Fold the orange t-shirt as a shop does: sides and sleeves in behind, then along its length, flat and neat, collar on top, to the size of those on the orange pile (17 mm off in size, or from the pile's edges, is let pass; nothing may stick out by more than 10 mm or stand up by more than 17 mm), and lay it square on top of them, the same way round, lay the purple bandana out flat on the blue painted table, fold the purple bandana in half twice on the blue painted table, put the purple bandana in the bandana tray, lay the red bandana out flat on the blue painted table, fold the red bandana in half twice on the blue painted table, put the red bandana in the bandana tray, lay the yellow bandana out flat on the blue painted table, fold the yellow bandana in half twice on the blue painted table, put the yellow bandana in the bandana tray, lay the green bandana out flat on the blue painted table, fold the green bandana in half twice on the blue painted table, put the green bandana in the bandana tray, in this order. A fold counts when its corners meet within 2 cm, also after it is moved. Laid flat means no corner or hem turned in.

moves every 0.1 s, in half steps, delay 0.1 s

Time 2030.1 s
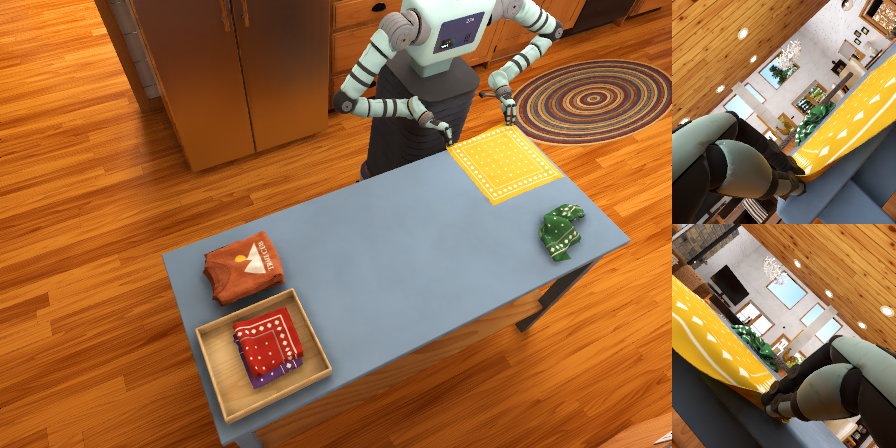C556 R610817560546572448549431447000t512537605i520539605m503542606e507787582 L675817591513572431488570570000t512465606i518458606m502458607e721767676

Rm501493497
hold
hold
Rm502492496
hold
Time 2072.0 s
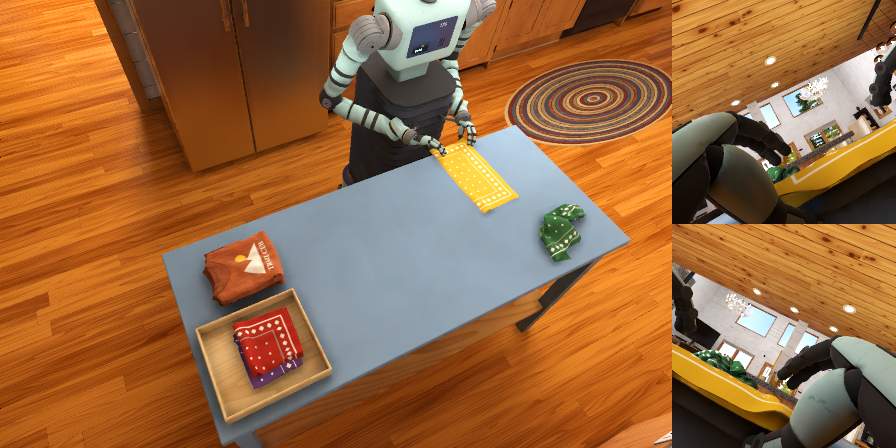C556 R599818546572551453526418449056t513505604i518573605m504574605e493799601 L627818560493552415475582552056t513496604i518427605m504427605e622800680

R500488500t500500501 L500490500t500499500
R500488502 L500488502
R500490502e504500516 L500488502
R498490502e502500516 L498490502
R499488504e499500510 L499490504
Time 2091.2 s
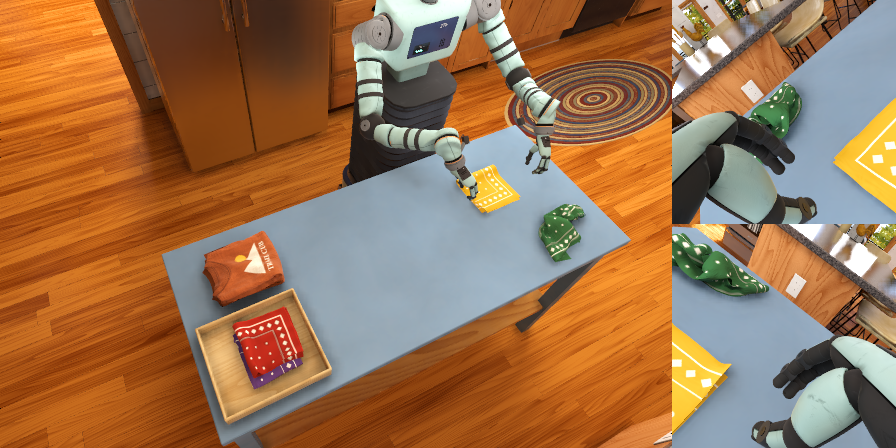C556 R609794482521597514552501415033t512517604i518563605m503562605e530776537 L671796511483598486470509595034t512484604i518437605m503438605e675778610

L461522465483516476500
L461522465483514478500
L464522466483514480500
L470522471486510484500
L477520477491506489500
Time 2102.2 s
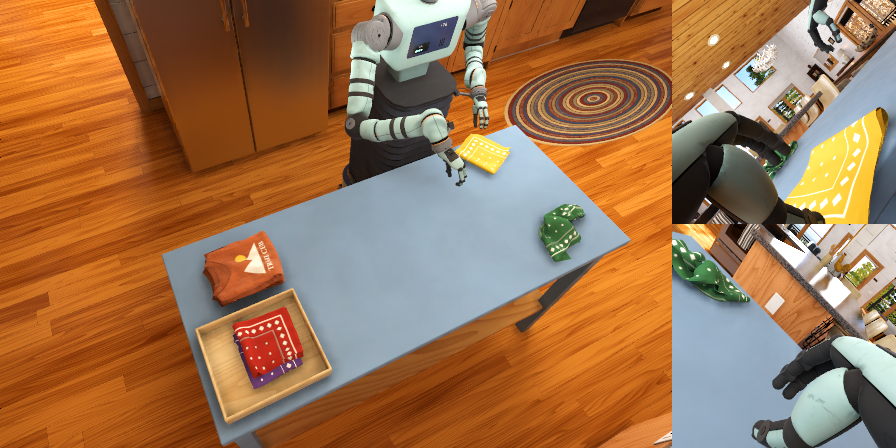C556 R596783487518598492555483418031t512517604i518561605m503562605e517777539 L638805574506577436493564576056t513495604i518426606m503426605e650793690

R481482508490500501500 L496516533484502500500
R483484508492500501500 L497518525484500500500
R483484508492498503500 L498518518486500500500
R485484508492498503500 L499522512486500498500
R487486508494500501500 L499524508486500498500
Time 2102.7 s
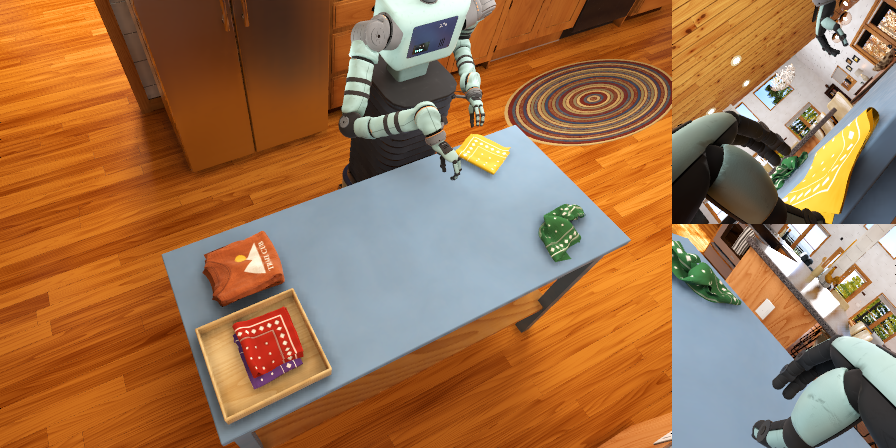C556 R591779489516597484557477421031t512517604i518561605m503562605e512778540 L638810580506567426495575566056t513495604i518426606m503426605e635789700

R489486505494500501500 L499528508488500499500
R491488505494498501500 L501528508488500499500
R495492505 L501522506490500499500
R496494502498500500500 L500514502494500501500
L500506502
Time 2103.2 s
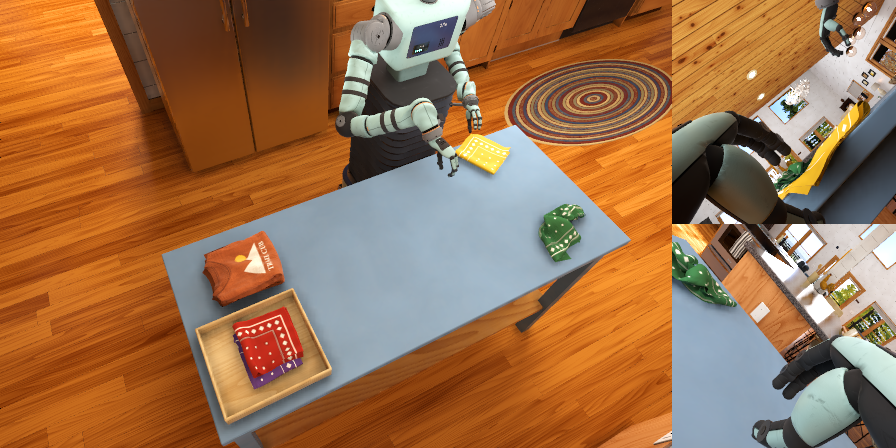C556 R589777490516597480557474422031t512517604i518561605m503562605e509777541 L638818582506558419496582558056t513495604i518426606m503426605e622790699

hold
hold
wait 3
L500498500
hold
hold
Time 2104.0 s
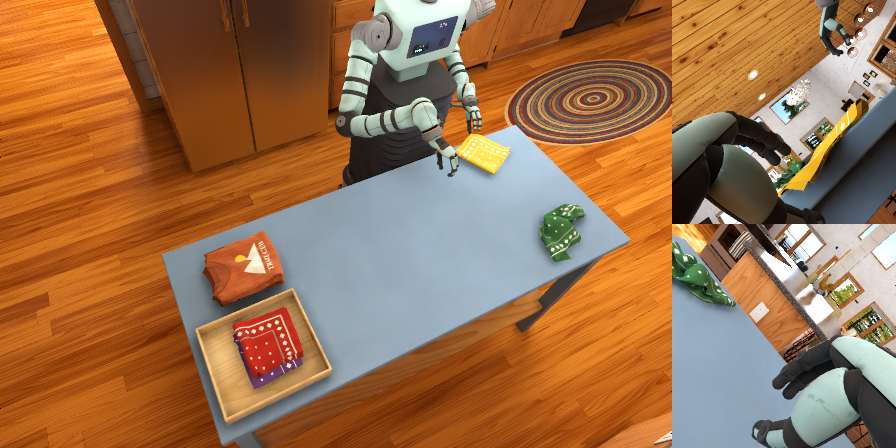C556 R589777489516597479557474422031t512517604i518561605m503562605e509777541 L638819581506558418495582557056t513495604i518426606m503426605e621790698

hold
L500498496500500498500
L501498492
L501498490
L501498488
L500498486498500500500
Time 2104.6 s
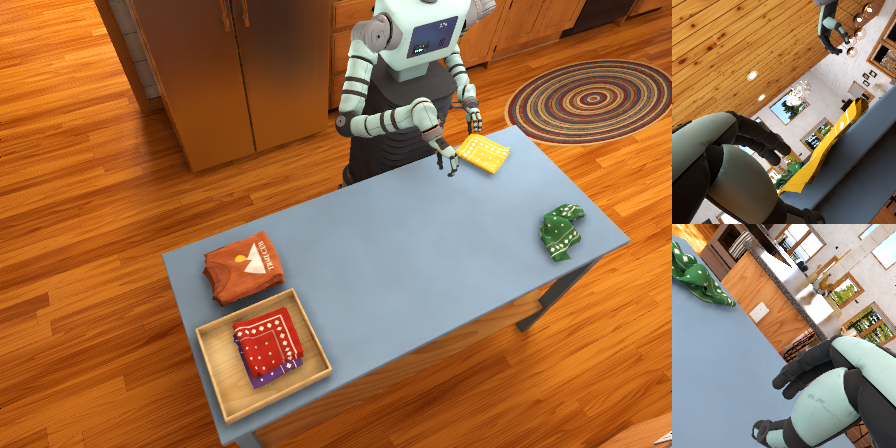C556 R589777489516597479557474422031t512517604i518561605m503562605e509777541 L638819579506558418496582557056t513495604i518426606m503426605e622792696

L500496482
L499496478
L501498474
L501498474
L499496474
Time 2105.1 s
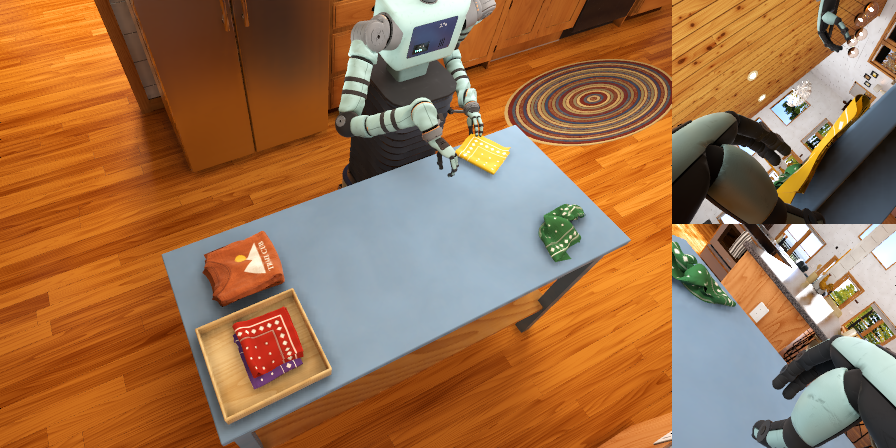C556 R589777489516597479557474422031t512517604i518561605m503562605e509777541 L638819572506557418496582557056t513495604i518426606m503426605e623795691

L499496476
L500496480
L500498486
L499496492
hold
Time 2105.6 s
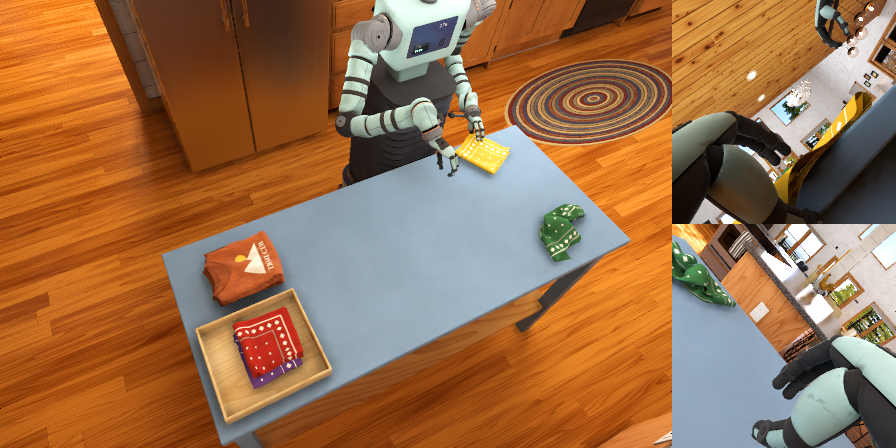C556 R589776489516597479557474422031t512517604i518561605m503562605e509777541 L638819566506557418496582557056t513495604i518426606m503426605e625798686

L500494500
L500492502
L500488502
L500488502t500499500
L500488502
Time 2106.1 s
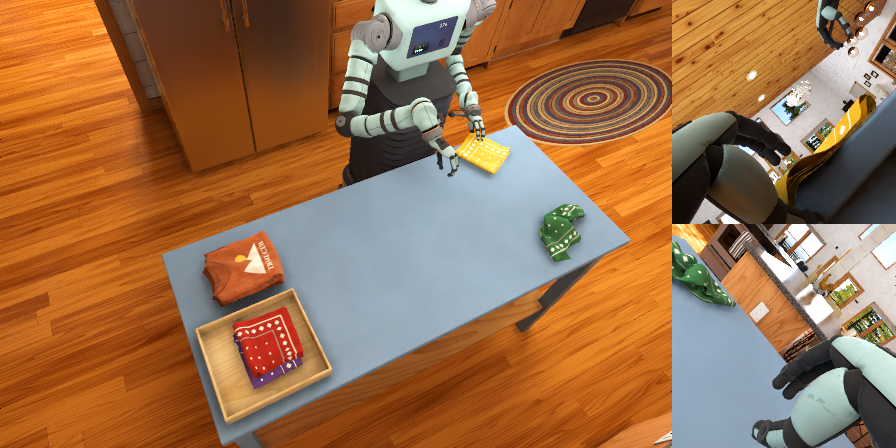C556 R589776489516597479557474422031t512517604i518561605m503562605e509777541 L638817566506557418496582557057t513496604i518426606m503426605e626798686

L500488502
L500488502
L498488502
L499490504t499499500
L500490504t500499500
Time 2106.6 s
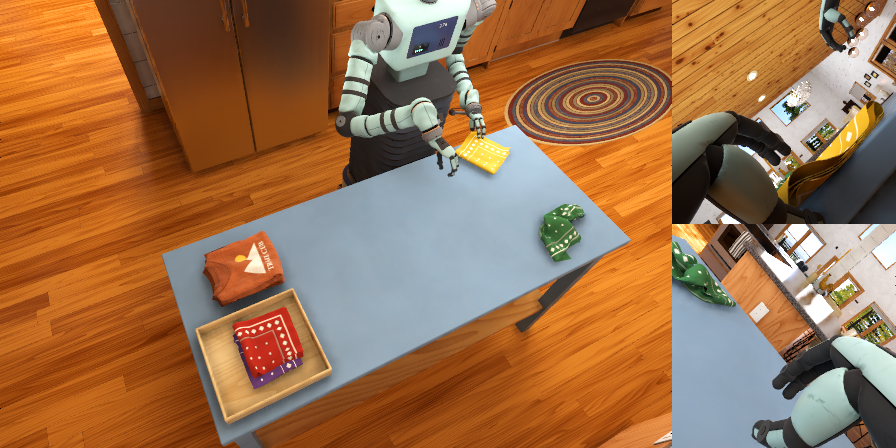C556 R589776489516597479557474422031t512517604i518561605m503562605e509777541 L638814566506557418496582557056t513495604i518426606m503426605e627798687

L500490504
L499490504
L499492504
hold
hold
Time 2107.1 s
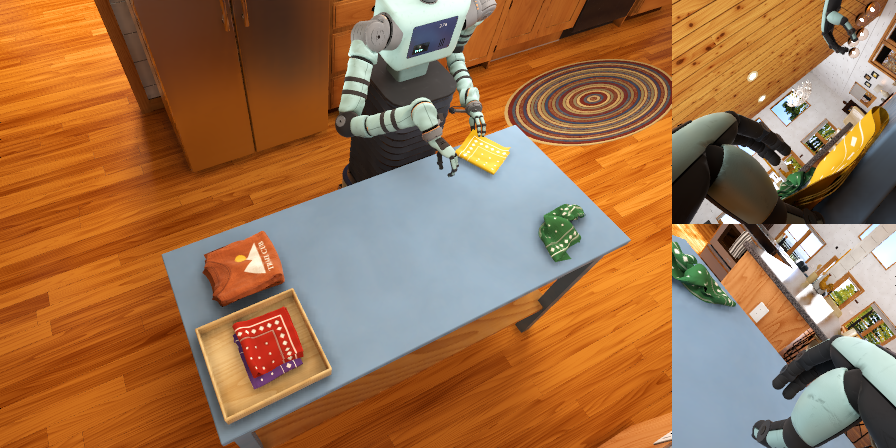C556 R589776489516597479557474422031t512517604i518561605m503562605e509777541 L638813567506557418496582557056t513495604i518426606m503426605e628797688

L500498504t500497500i500502500m500503500
L501500506502500500500i500501500m500501500
L501500506t500491500i500504500m500503500
L499500506t500495500m500504500
L499502504502500500500t500495500i500504500m500505500
L500502504t500496500i500504500m500505500
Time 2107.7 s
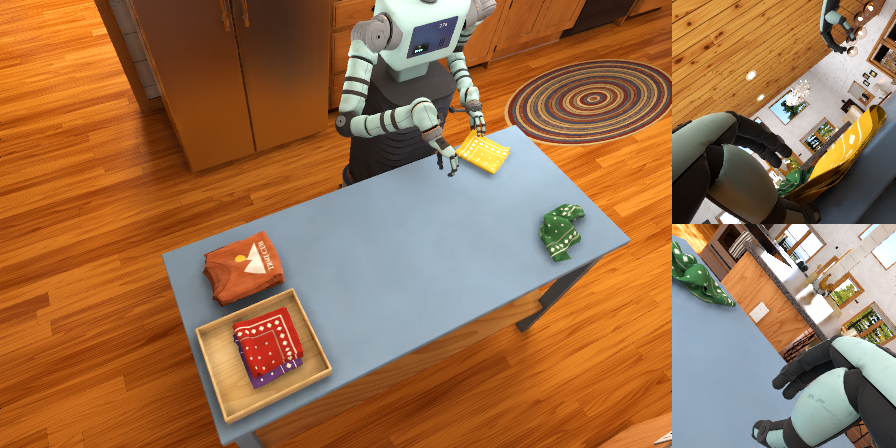C556 R589776489516597479557474422031t512517604i518561605m503562605e509777541 L638813568506558419496582558046t513488604i518430606m503430605e628797689

L500500504504500500500t500496500i500504500m500505500
L500500504506500499500i500507500m500505500
L499500504t500497500m500505500
L499500504504500501500t500497500i500506500m500505500
L499500504504500501500t500497500i500506500m500505500
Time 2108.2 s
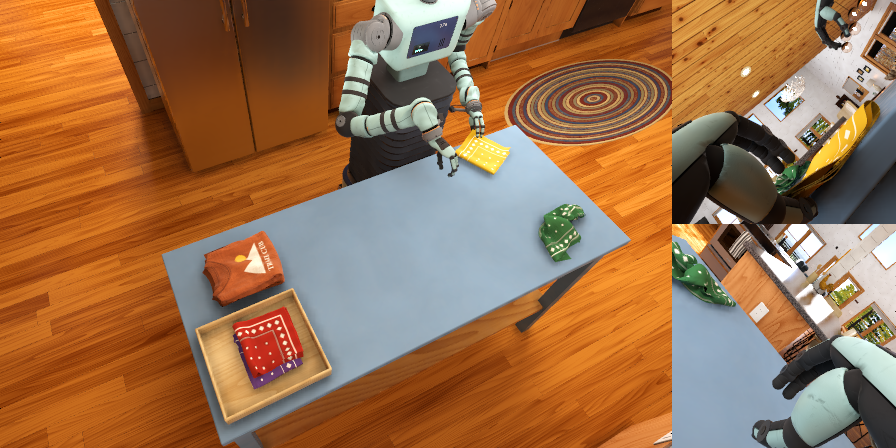C556 R589776489516597479557474422031t512517604i518561605m503562605e509777541 L638814569507561421496579561034t513484604i518437606m503437605e630796689

L500500504504500500500t500494500i500506500m500505500
L501502506504500500500t500494500i500506500m500505500
L499500504504500501500t500496500i500506500m500505500
Lt500496500m500505500
L500498502t500496500
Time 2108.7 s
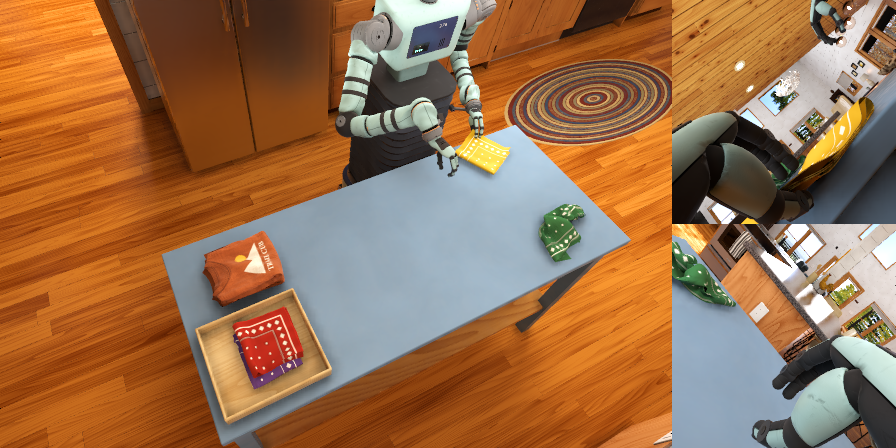C556 R589776489516597479557474422031t512517604i518561605m503562605e509777541 L638815569506564424495577564020t513478604i518446606m503445605e632796690

Lt500496499i500504499m500501500
Lt500499500i500501500m500501500
Lt500498500i500503500
L499498504t500494499i500504499m500503499
L499500506t500497500i500505500m500505500
L501502506t499496500i500505500
